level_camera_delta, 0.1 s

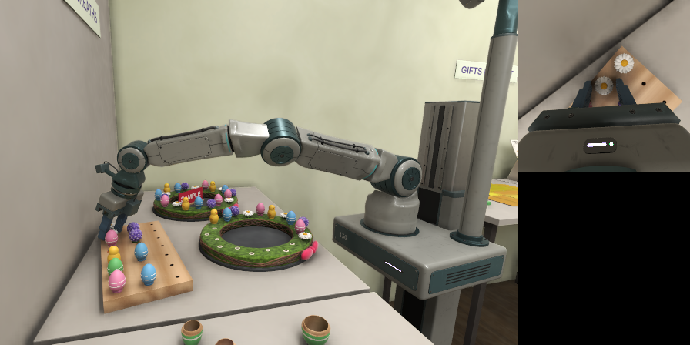R -384 314 742, -39 91 11, 27 0 96, 45. Base. Camera 358, 1 19 98, 100 -3 0

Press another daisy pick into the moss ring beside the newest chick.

R500501500500500500470
